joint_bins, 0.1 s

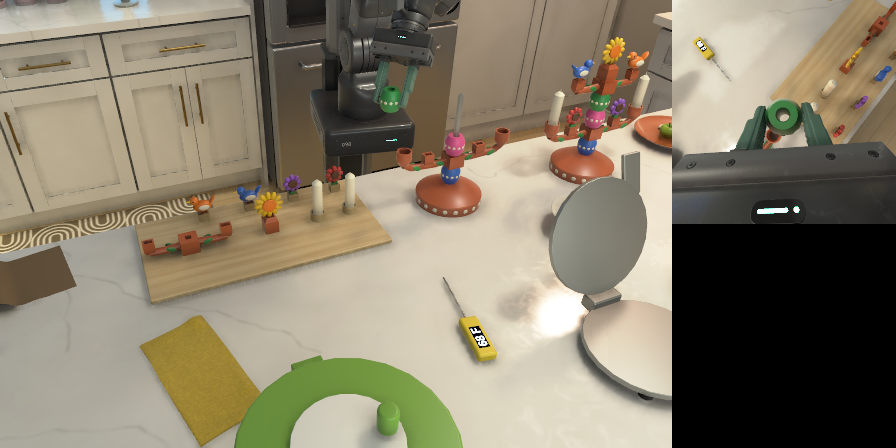R joints -7 20 92 -36 44 -117, 606 -78 1169, 51 -35 -79, -57 -82 -1, 40. Torso joints 488. Base. Camera 1571 -359 1613, -79 15 -59, 18 98 0

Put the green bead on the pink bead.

117 124 130 125 136 137 0 128 128 128 128
